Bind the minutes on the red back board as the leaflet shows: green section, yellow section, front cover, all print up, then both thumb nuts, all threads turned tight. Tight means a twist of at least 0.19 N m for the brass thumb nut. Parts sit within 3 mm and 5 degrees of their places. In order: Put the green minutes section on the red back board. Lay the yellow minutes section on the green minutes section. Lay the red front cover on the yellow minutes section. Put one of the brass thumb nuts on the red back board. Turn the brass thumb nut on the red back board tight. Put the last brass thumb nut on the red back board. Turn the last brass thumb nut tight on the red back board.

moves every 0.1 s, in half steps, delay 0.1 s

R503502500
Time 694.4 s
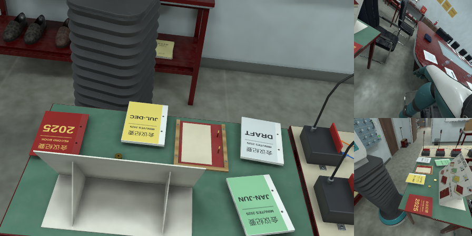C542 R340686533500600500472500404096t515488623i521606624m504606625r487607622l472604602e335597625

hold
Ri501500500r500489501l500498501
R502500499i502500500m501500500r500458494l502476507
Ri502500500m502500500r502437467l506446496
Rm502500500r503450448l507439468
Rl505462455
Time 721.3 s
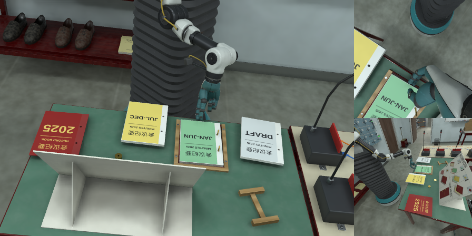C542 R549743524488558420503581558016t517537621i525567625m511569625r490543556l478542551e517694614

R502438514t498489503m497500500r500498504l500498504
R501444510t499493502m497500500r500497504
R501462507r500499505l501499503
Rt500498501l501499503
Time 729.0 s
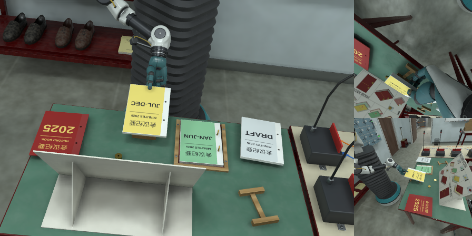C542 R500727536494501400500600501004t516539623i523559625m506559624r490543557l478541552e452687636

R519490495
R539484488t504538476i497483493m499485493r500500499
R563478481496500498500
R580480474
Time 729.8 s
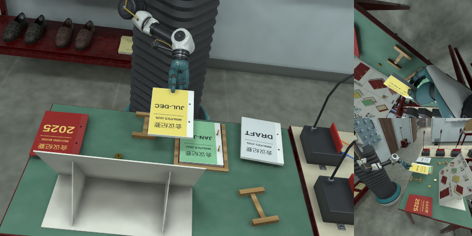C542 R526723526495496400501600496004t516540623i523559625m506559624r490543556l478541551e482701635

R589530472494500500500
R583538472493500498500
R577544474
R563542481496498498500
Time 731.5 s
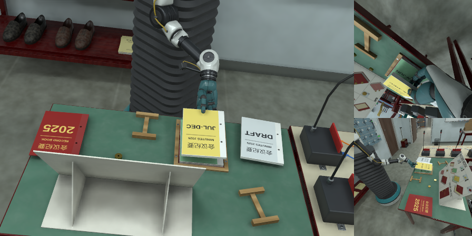C542 R549735518495492400503600492004t516540623i523559625m506559624r490543556l478541551e509702629

hold
hold
R500500503500500503500
R500504506503500503500
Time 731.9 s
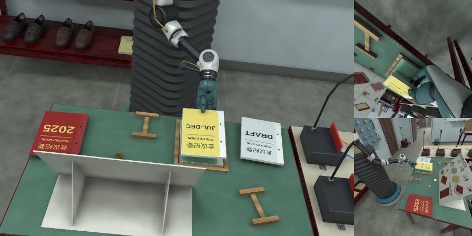C542 R549735518495492400503600492004t516540623i523559625m506559624r490543556l478541551e509702629

R501510507505500503500
R501514507507500505500
R500514506508500504500
R500512503511500501500t504539475m500486494
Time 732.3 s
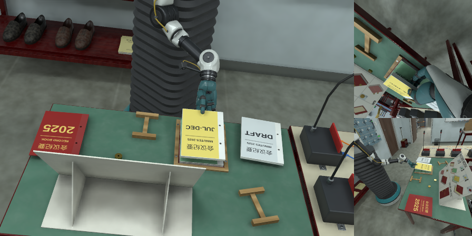C542 R549738519495497400499600497004t516540623i523559625m506559624r490543556l478541551e510702629

R498510501518500500500
R500506500526500499500
R500504500530500498500
R502502499533500499500
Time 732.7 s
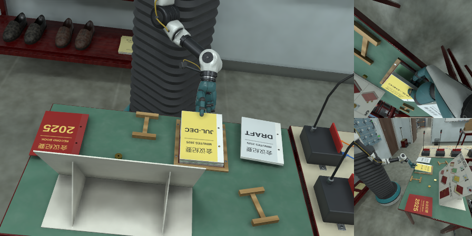C542 R549740519496512401500599512004t516541623i523560625m507560624r490543556l478541551e511701626

R500502500531500500500
R502502499531500500500t503536476i498480491m498484492
R502502499533500499500
R500502497534502500500t503534478m498481491
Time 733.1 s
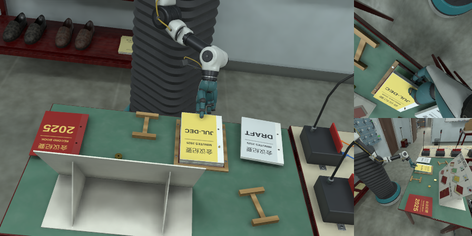C542 R549741519496534406501594534003t516543621i525561626m508561626r490543556l478541551e513698620

R499502498534500500500
R500502500530500501500
R497502500523500499500m494480489
R497504503516502500500
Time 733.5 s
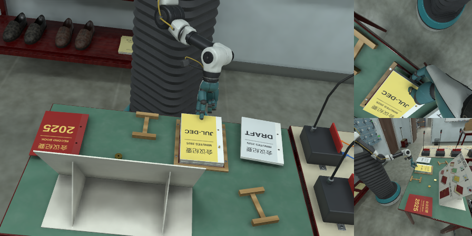C542 R549742518497553416501585553003t518545621i527563626m511562626r490543556l478541551e515694612

Rt502531480i493476490m496478488
R500502503504500502500
hold
hold
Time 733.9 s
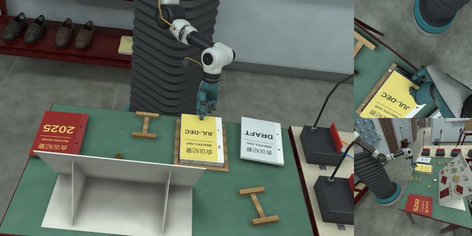C542 R549743518496557418502582557003t515545620i524563626m511563627r490543556l478541551e515693611

hold
R501502502503500500500t502516492i498487496m496488495
Rt501500500i500499500m501500500
R501500502t500498500i500502500m501502500
Rt500498500i500502499m502502499
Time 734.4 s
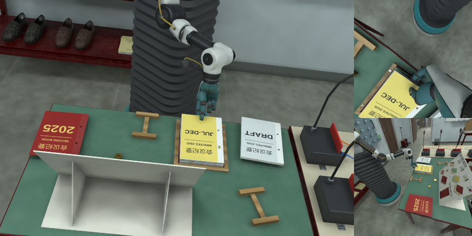C542 R549743519496558419502581558007t515543621i524566627m511564627r490543556l478541551e515693611

R501498502i500501499
Rt500497500i500502500m501503499
R500498506t500491502i499503500m499503499r500499502l500499501
R501498510t500488503i499500500m497501499r500498506l501498505
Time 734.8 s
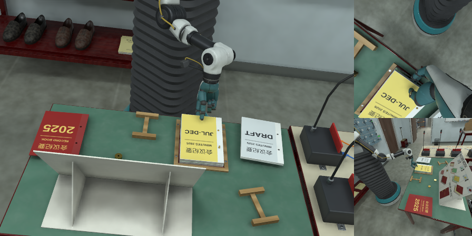C542 R549742519496559419502581559013t515539621i524568626m511567626r490542557l478541551e515693611

R501498517t500490503i499498499m495500499l500499504
R502498524t500494502i500497499m496498499
R502496527t500496501m497499499r500500502l500500502
R502492527r500500502
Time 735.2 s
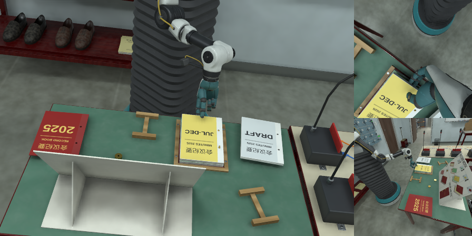C542 R549742523496559419502581559023t515529624i524567625m506567625r490541562l478540556e514695614

R501476523t500496500i500502500m500502500r500500502
R501452520r500500502l500500502
R500438516r500500502
R502444512
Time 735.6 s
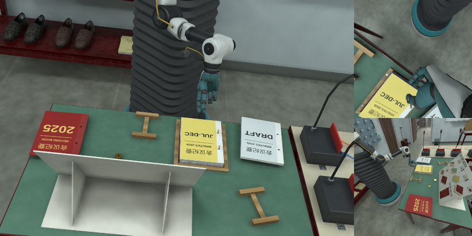C542 R549733527497558419502581558028t515525624i524569625m506569625r490541565l478540558e512696615

R501462507l501500501
hold
R500496500
hold
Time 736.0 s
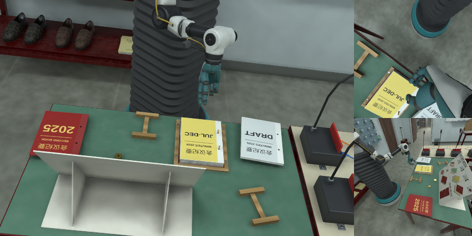C542 R549728527496559419502581559029t515525624i524569625m506569625r490541566l479540559e512696615

R501500502
hold
hold
hold
R503502503
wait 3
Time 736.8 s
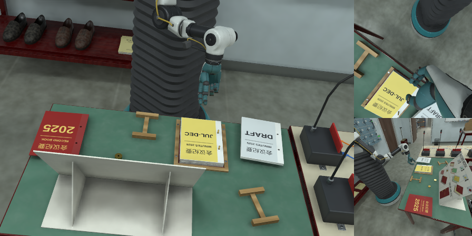C542 R549728528496559419502581559029t515525624i524569625m506569625r490541566l479540559e512696615

B499498497
B498492489
R498502501 B496483477
B494474466
B492466457
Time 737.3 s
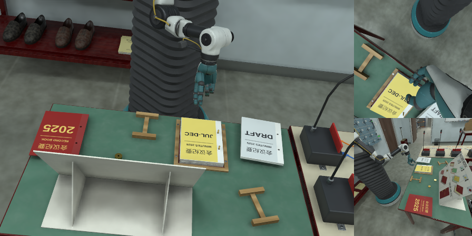C542 R538728524492558419504581558029t515525624i524569625m506569625r490541566l479540559e502696612

B490460450
B489458446
B489456444
B490458446
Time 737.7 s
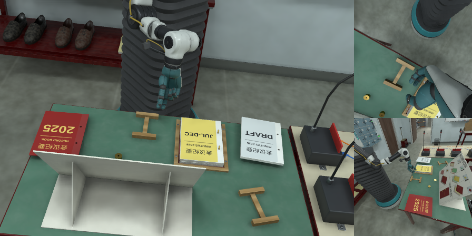C542 R499729515481559421513581557029t515525624i524569625m506569625r490541566l479540559e476696608

B491461450
B492467457
B494474467
B496483478
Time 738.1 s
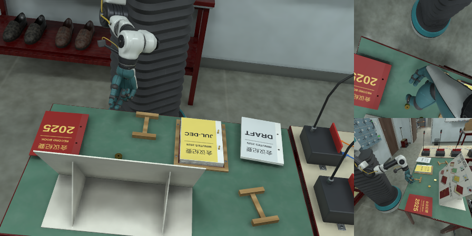C542 R462729513470559425521581555029t515525624i524569625m506569625r490541566l479540559e454696607

B498492490
hold
hold
hold
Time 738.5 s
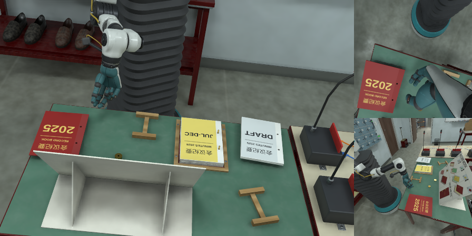C542 R455728513468559425522581554029t515525624i524569625m506569625r490541566l479540559e451696608

hold
hold
hold
hold
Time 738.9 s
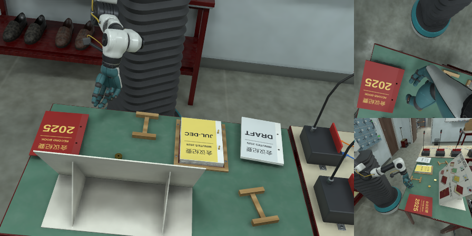C542 R455729513468559425522581554029t515525624i524569625m506569625r490541566l479540559e450696608

R485500504504502499500t501502500i500499500m500499500
R465500508512506495500t501510498i499495499m500496499r500500498l500500499
R436506514520510493500t501504500i500498500m500498500r500499500l500499500
R418516517526514491500t501512497i499494499m500494498r500500498l500500498
R410532521531514490500t499494501i501502501m500501501r500500501l500500501
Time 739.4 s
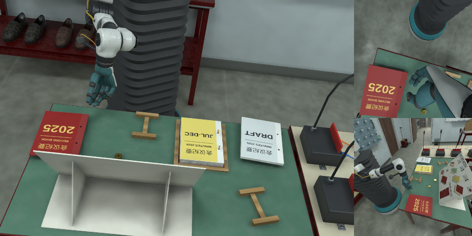C542 R446730515467567433528575561020t516531623i523566625m506566625r490540565l479539559e440692604

R415540520531514490500
R436538514523510493500
R458528509515508496500t500497501
R482516507
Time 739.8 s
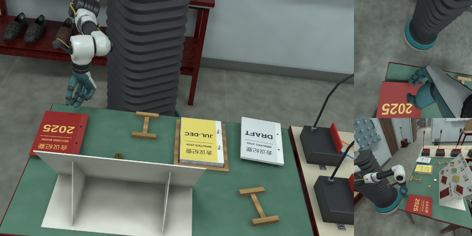C542 R430738519466580450538560570026t515526624i524567626m506567625r490540566l478539559e431687601

R495506504
hold
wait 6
R502500499
hold
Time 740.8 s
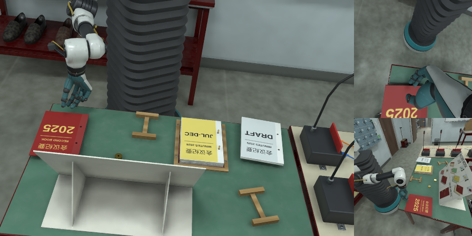C542 R428739519466581451539559571026t515526624i524567626m506567625r490540566l478539559e430687601

hold
hold
R501508502
R501518502
